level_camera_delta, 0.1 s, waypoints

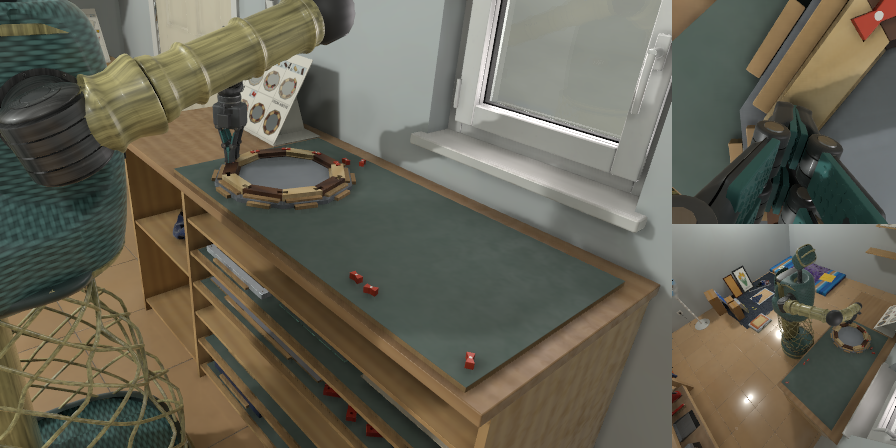R -266 564 1465, 0 100 0, 97 0 -26, 0. Base. Camera 625, 2 46 89, 100 -5 0

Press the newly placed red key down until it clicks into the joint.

R501487498500499500530 B500500500
